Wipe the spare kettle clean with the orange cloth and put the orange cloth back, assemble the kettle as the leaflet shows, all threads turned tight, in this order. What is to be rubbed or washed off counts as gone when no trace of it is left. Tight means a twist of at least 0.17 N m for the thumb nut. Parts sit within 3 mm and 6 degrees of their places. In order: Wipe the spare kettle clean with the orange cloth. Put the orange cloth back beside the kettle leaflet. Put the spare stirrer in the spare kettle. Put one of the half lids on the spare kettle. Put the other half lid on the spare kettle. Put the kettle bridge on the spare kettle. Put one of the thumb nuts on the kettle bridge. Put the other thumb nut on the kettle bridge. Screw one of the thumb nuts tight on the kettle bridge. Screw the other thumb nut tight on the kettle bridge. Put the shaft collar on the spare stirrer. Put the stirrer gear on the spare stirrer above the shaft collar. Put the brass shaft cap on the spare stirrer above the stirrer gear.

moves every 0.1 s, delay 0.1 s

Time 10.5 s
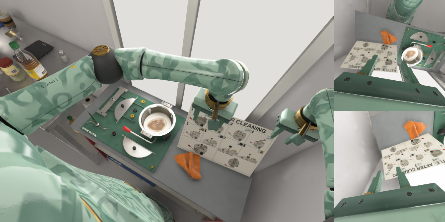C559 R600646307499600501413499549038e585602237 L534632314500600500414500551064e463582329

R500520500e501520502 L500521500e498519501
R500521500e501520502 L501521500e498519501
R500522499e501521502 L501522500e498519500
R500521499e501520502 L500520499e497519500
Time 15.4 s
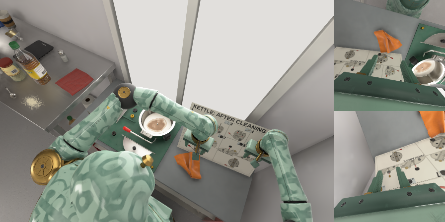C559 R600705307500600501413500550038e596654234 L534691314500600500414500551064e466624338

E642471
E622475
E595481
E562487
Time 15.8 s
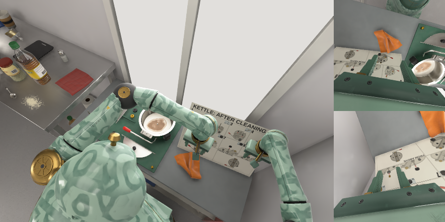C559 R600705307500600501413500550038e596654234 L534691314500600500414500551064e466624338

hold
hold
hold
hold
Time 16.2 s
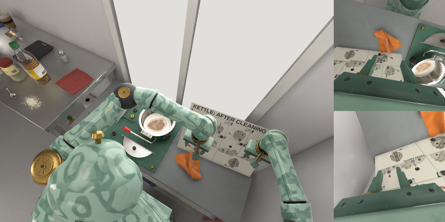C559 R600705307500600501413500550038e596654234 L534691314500600500414500551064e466624338

hold
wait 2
L499507499
L499516499
L500526500
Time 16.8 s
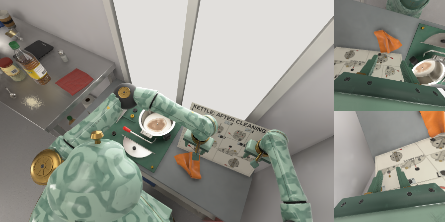C559 R600705307500600501413500550038e596654234 L534693313500600500414500551064e467626338

L500533500
L499541499
L499546499
L499548499500500499500
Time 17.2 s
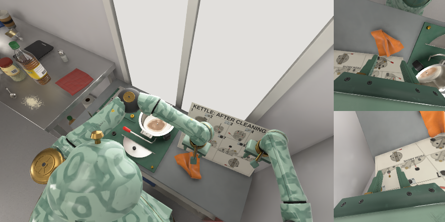C559 R600705307500600501413500550038e596654234 L534709313499600500414500551064e469637339

L499548499
L499547500
L499543500
L499536500
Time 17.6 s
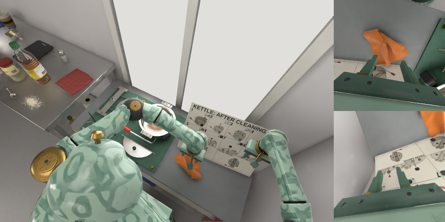C559 R600705307500600501413500550038e596654234 L534731313500600499414500550064e470651337

L500529499
L500520499
L499513500
L499509500
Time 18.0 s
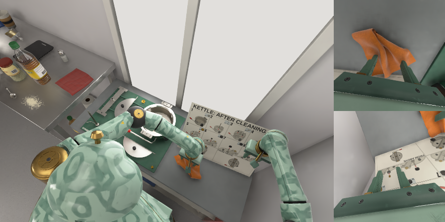C559 R600705307500600501413500550038e596654234 L534742313500600499414500550064e471658335

L500505500500500500490
L500502499500500500490
L500500499500500500490
L499499499500500500490
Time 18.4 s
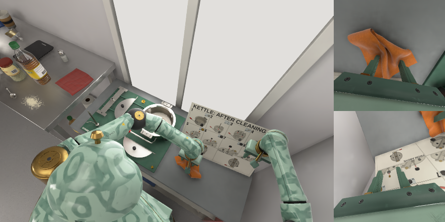C559 R600705307500600501413500550038e596654234 L534744313500600499414500551049e471659335

L499499498500500500490
L499499498500500500490
L499499499500500500490
L499499499500500500490
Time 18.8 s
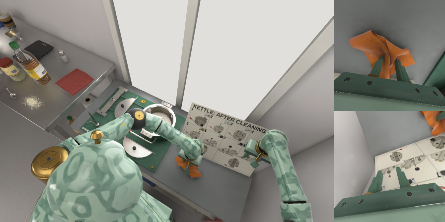C559 R600705307500600501413500550038e595654234 L533744312500600499414500551029e471659335

L499500499500500500490
L499500498500500500490
L499499498500500500490
L499499499500500500493
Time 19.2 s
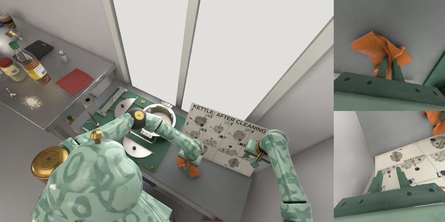C559 R600705307500600501413500550038e595654234 L533744312500600499414500551008e471659335

hold
L500500500500500500495
hold
hold
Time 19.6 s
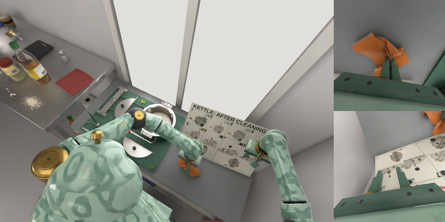C559 R600705307500600501413500550038e595654234 L533744312500600499414500551003e471659335

hold
L499493501
L497487503
L493483509
L488480515
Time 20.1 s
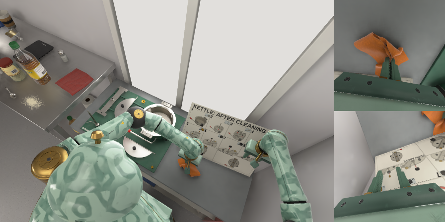C559 R600705307500600501413500550038e596654234 L532740314500600499414500550003e469656338

L484475522500500500500
L480470527
L478466530
L477465531
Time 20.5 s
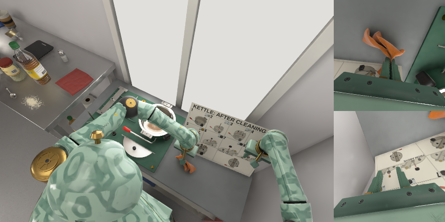C559 R600705307500600501413500550038e596654234 L525729324501600500414501550003e459646347

L477466532
L477466532
L476466533
L476467533
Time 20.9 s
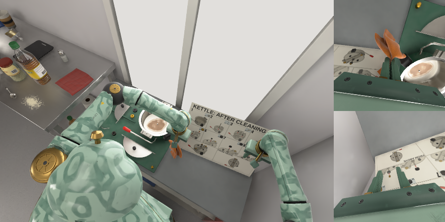C559 R600705307500600501413500550038e596654234 L514712340501600500414501550003e445636355

L474470534
L473475536
L471482537
L470491537
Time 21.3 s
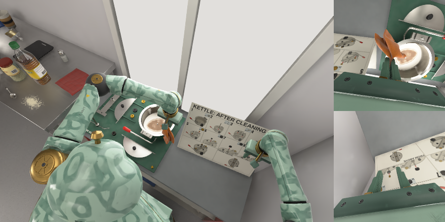C559 R600705307500600501413500550038e595654234 L504702354500600499414501550003e431631358

L474499532
L479504525
L484504518
L489504511
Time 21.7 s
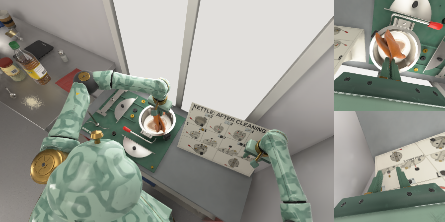C559 R600705307500600501413500550038e595654234 L494702367500600499414500550003e422633360

L494502505
hold
hold
hold
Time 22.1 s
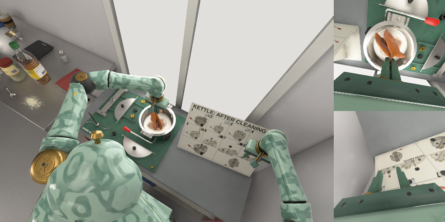C559 R600705307500600501413500550038e596654234 L491703369500600500414500550003e420633360

hold
hold
hold
hold
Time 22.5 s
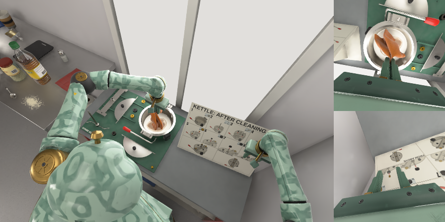C559 R600705307500600501413500550038e595654234 L492703369500600500414500550003e421633360

L501500499
hold
hold
hold
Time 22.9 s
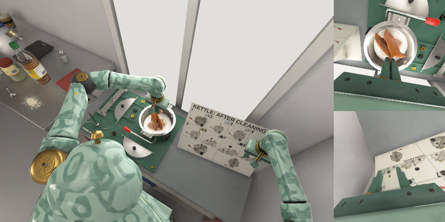C559 R600705307500600501413500550038e595654234 L492703369500600500414500550003e421633360

hold
L499508500
L499519500
L500531500
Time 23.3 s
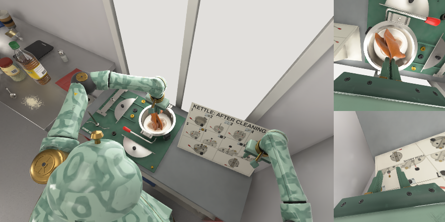C559 R600705307500600501413500550038e596654234 L492705369500600499414500550003e421636361

L499539501
L494544505
L488545509
L486542511
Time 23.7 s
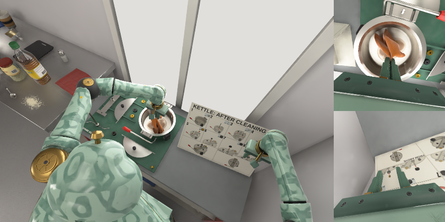C559 R600705307500600501413500550038e596654234 L490723371500600499414500551003e421647361

L487537510
L491529506
L495521499
L496512489
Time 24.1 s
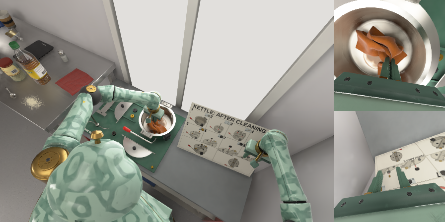C559 R600705307500600501413500550038e596654234 L486738374500600499414500550003e420655360

L497505481e498497501
L503504476e504497500
L512504477
L522504485
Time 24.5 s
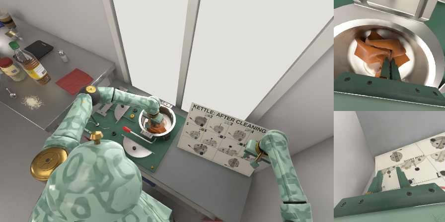C559 R600705307500600501413500550038e595654234 L488739366500600500414500550003e421654360

L526504496
L525504508
L522504517
L507504526
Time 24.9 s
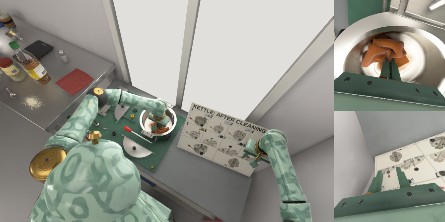C559 R600705307500600501413500550038e595654234 L496739367500600499414500550003e431656358

L492503526
L478503521
L470503513
L468503500
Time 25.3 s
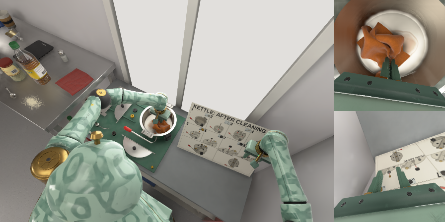C559 R600705306500600501413500550038e595654234 L490739377501600500414501550003e425656359

L471504487
L478504477
L487504470
L499504467
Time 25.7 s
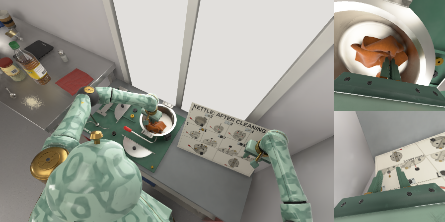C559 R600705307500600501413500550038e595654234 L482739371501600500414501550003e415655360

L510504468
L520504474e522499500
L526504482
L531504493
